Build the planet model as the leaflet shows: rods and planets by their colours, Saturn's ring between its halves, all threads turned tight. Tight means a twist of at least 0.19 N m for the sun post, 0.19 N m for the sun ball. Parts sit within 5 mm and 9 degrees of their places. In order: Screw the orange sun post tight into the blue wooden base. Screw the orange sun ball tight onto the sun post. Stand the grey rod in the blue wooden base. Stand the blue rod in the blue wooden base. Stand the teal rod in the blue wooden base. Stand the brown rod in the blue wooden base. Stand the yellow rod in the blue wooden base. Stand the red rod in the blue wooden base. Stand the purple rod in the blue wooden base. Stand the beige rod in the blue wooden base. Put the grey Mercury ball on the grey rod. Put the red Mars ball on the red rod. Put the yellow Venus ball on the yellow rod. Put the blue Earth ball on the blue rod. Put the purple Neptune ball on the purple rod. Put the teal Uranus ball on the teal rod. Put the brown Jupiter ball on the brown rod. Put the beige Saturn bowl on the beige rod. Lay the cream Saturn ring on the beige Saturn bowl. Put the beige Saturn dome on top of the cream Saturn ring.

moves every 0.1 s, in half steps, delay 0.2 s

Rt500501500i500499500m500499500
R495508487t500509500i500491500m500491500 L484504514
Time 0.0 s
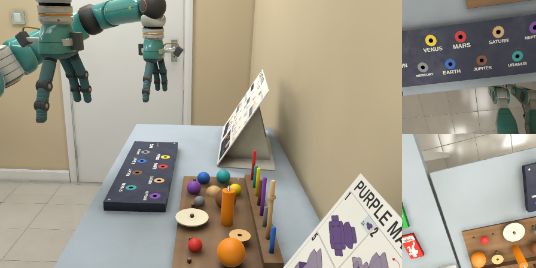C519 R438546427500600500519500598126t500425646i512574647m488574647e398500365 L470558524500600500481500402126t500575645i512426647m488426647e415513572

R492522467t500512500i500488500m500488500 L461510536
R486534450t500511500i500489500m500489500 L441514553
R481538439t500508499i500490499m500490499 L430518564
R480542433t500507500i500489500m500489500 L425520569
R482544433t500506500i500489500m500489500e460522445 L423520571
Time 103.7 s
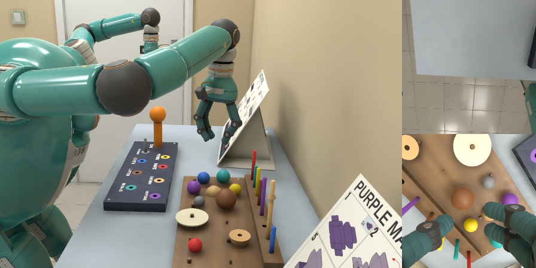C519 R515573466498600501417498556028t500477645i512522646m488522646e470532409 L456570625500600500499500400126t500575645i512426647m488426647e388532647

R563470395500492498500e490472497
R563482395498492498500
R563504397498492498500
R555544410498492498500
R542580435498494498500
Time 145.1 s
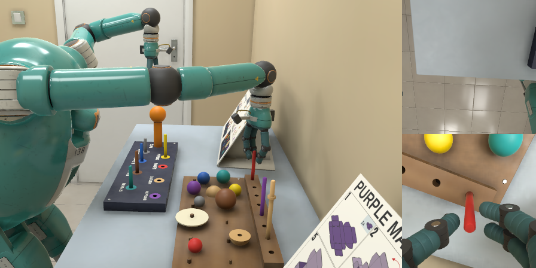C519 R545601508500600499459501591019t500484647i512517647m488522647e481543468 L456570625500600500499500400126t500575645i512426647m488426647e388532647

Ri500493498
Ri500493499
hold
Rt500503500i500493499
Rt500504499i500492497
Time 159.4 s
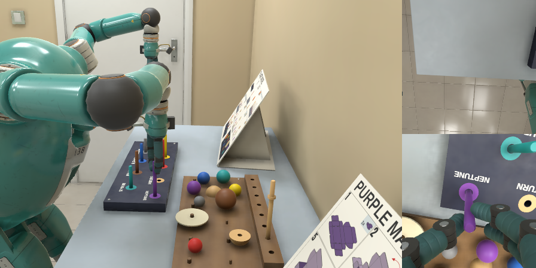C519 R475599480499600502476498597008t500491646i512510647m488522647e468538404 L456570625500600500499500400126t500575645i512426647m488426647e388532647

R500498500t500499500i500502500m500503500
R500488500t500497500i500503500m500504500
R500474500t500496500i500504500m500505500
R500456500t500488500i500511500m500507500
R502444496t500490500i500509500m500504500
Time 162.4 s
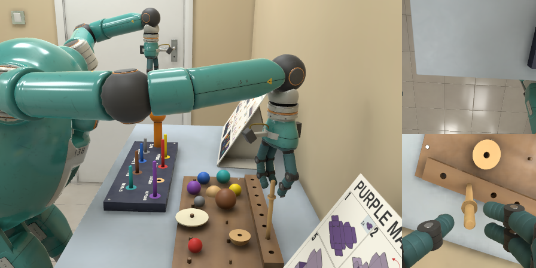C519 R544589433500600500459500591028t500477646i512522647m488522647e472537411 L456570625500600500499500400126t500575645i512426647m488426647e388532647

Rt500506500i500495500
Rt500505501i500495501
Rt500505501
Rt500506501i500494500
Rt500507500i500493499
Rt500508499i500493499
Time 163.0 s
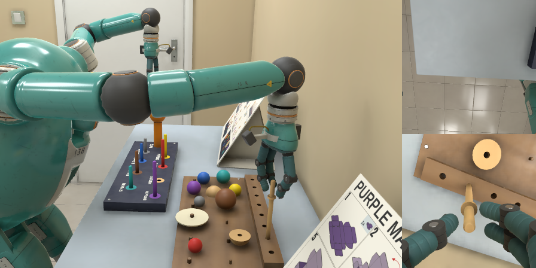C519 R544589433500600500459500591022t500481646i512518648m488522647e472537411 L456570625500600500499500400126t500575645i512426647m488426647e388532647

Ri500493498
Ri500494498
Rt500503499i500492498
Rt500505498i500492497
Rt500507497i500492497
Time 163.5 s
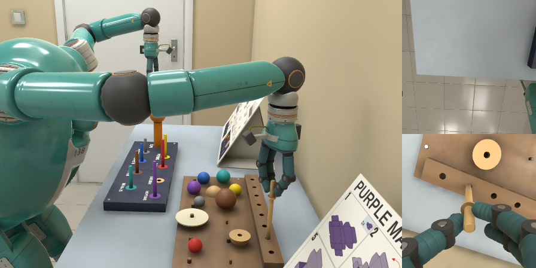C519 R544589433500600500459500591010t500489646i512510647m488522647e472537411 L456570625500600500499500400126t500575645i512426647m488426647e388532647

Rt500508496i500491496
R500498500t500509496
R500488500t500510496
R500472500
R500456500
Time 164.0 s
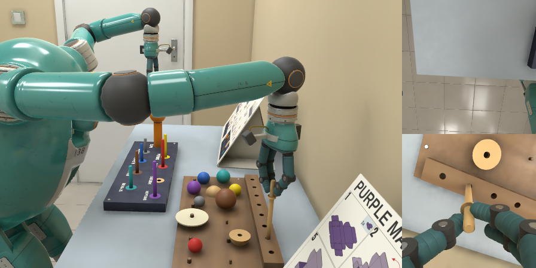C519 R544589433500600500459500591008t500490645i512509647m488522647e472537411 L456570625500600500499500400126t500575645i512426647m488426647e388532647

R495446505
R475452527498502500500
R449466552498504500500
R428482576500504500500
R417492589500506500500e479486473
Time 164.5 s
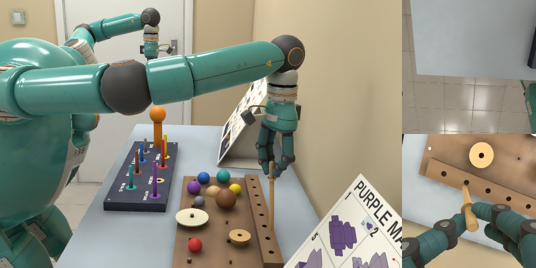C519 R542578435500600500459500591008t500492645i512510647m488522647e471532411 L456570625500600500499500400126t500575645i512426647m488426647e388532647

R410500594500508502500
R408502596500508502500
R410504596502508502500
R410504596502508500500
R412502598502508500500
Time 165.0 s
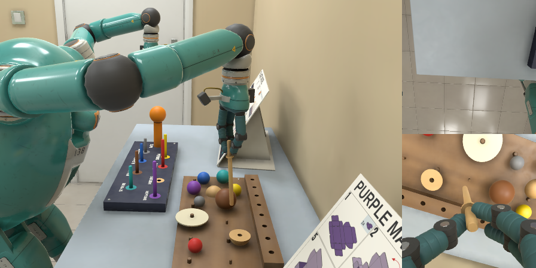C519 R519576458501600499465501594008t500492645i512510647m488522647e467530406 L456570625500600500499500400126t500575645i512426647m488426647e388532647

R410502598502508502500
R410504598500508502500e524486547
R412504596500508500500
R414506592502506500500
R419510585502506502500
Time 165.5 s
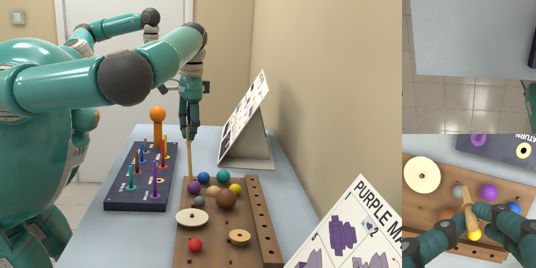C519 R493577486501600499472501596008t500492645i512510647m488522647e473527417 L456570625500600500499500400126t500575645i512426647m488426647e388532647

R437518567
R458522545
R479516522
hold
hold
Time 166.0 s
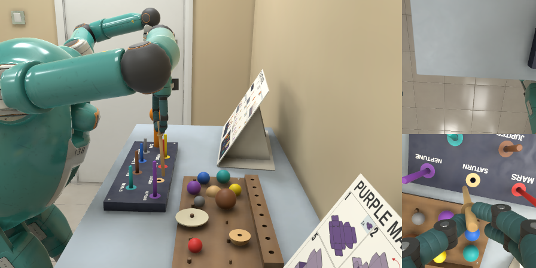C519 R476581504500600499476501597008t500492645i512510647m488522647e478527429 L456570625500600500499500400126t500575645i512426647m488426647e388532647

R500500500
R500500500502502500500
R502504498505502505500
R505508495507500507500
R505510495509500509500
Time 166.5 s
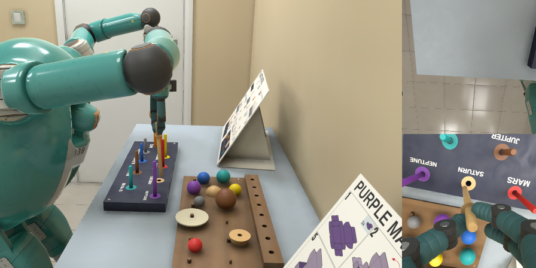C519 R475581504500600501476499597008t500492645i512510647m488522647e478528428 L456570625500600500499500400126t500575645i512426647m488426647e388532647

R502510496509500507500
R500506498505500505500
hold
hold
hold
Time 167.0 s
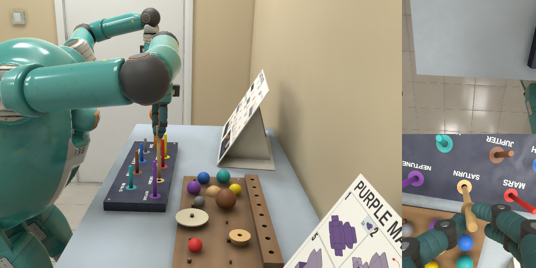C519 R476583503494600507476492597008t500492645i512510647m488522647e477532424 L456570625500600500499500400126t500575645i512426647m488426647e388532647

R500502500
R500504498
R500504498
R502504500
R500506500
R500508500
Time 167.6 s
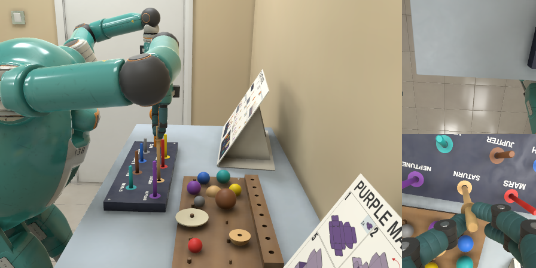C519 R476584503493600507477492597008t500492645i512510647m488522647e477532424 L456570625500600500499500400126t500575645i512426647m488426647e388532647

R500508500
R500508500
R500510500
R500510500e500498502
R500510500
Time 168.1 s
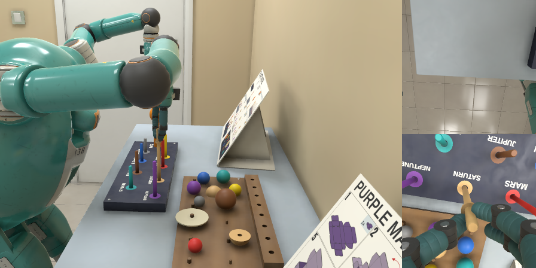C519 R476586503493600507477492597008t500492645i512510647m488522647e477533424 L456570625500600500499500400126t500575645i512426647m488426647e388532647

R500510500
R500512500
R500512500
R500508500
R500504500
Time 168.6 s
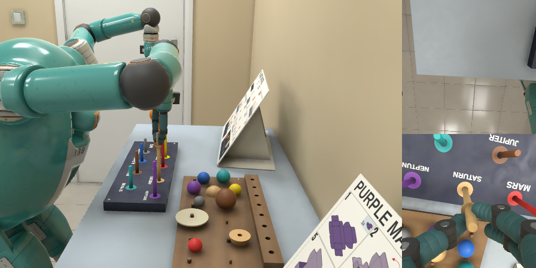C519 R476588503493600507477492597008t500492645i512510647m488522647e477534424 L456570625500600500499500400126t500575645i512426647m488426647e388532647

hold
hold
hold
Rt500499500i500498499
Rt500500501i500499500
Rt500499500i500501500m500502500
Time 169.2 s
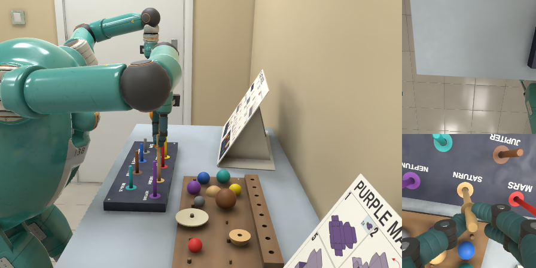C519 R476590503493600507477492597008t500492645i512511647m488522647e478534424 L456570625500600500499500400126t500575645i512426647m488426647e388532647

Rt500498500i500503500m500503500
Rt500497499i500504500m500505500
Rt500487499i500510499m500508500
Rt500484500i500513500m500510500
Rt500487500i500510500m500506500
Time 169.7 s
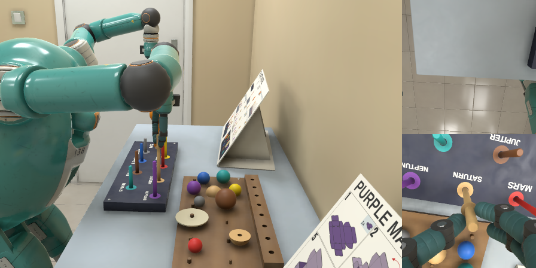C519 R476590503493600507477492597015t500488645i512514647m488526647e478534424 L456570625500600500499500400126t500575645i512426647m488426647e388532647

Ri500506500m500501500
Rm500496500
Rm500493500
hold
R500492500
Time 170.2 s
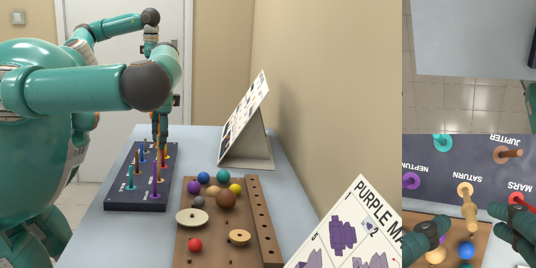C519 R476590503493600507477492597037t500474645i512525647m488530647e478534424 L456570625500600500499500400126t500575645i512426647m488426647e388532647

R500480500
R500464500
R500450500
R509448491
R527460473498500500500
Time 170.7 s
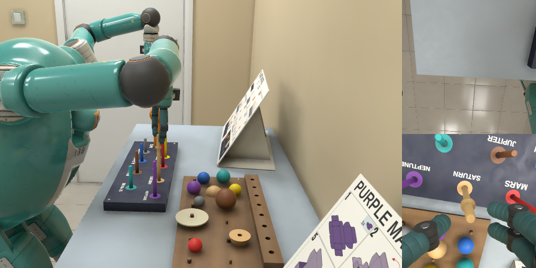C519 R476584503493600507477492597035t500474645i512525647m488526647e477532424 L456570625500600500499500400126t500575645i512426647m488426647e388532647

R548494453496498498500
R560544439495498495500
R566580434495500495500e485538454
R566592436495500495500e485538458
R564592437495500493500
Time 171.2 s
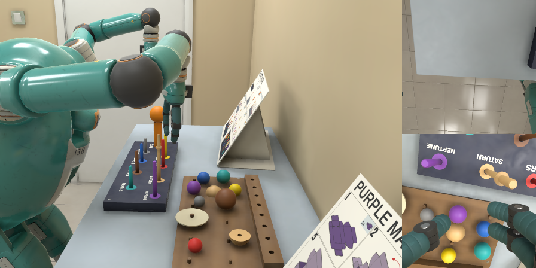C519 R487584492495600504476495597035t500474645i512526647m488526647e475531418 L456570625500600500499500400126t500575645i512426647m488426647e388532647

R560592441495500493500
R550582452497500496500
R534566468496500498500
R518542482
R507520493
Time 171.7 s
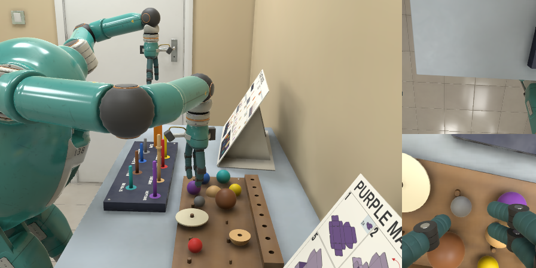C519 R502607477499600500475499597035t500474645i512526647m488526647e471543409 L456570625500600500499500400126t500575645i512426647m488426647e388532647

hold
hold
R502518500500500498500
R502538500
R500546500
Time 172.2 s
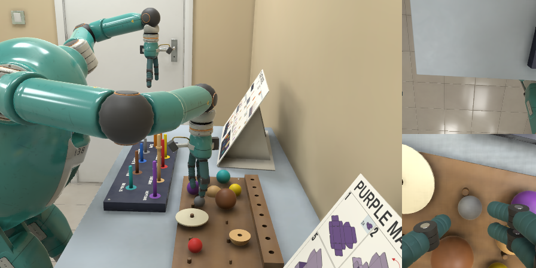C519 R504612476500600500475500597035t500474645i512526647m488526647e471545409 L456570625500600500499500400126t500575645i512426647m488426647e388532647

R500538500
R500524500
hold
hold
hold
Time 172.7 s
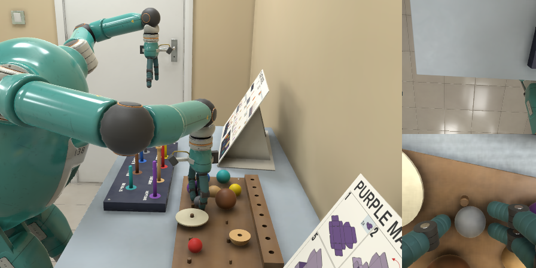C519 R504621476500600500475500597035t500474645i512526647m488526647e471551409 L456570625500600500499500400126t500575645i512426647m488426647e388532647

Rt500508500i500491500m500491500
Rt500501500i500498500m500498500
Rt500506499i500495499m500495499
Rt500505500i500494500m500495500
Rt500504500i500495500
Rt500499500i500501500
Rt500504499i500497499m500498499
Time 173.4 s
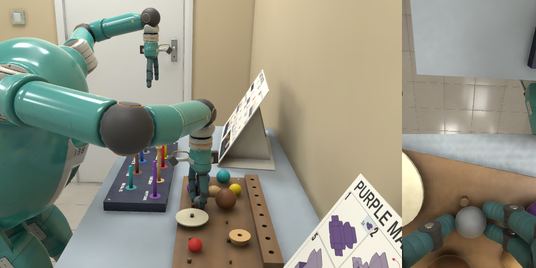C519 R504621476500600500475500597025t500479645i512520646m488521646e471550409 L456570625500600500499500400126t500575645i512426647m488426647e388532647

Rt500509496i500494497m500495497
Rt500510497
Ri500494498
R500494500t500509497i500493498m500494498
R500486500
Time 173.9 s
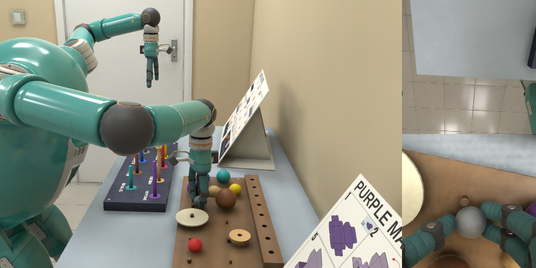C519 R504621476501600500475500597022t500480645i512519646m488519646e471550409 L456570625500600500499500400126t500575645i512426647m488426647e388532647

R500472500
R500462500
R500446500e498466496
R500426502500498500500e498456498
R500404502502496500500e496450498
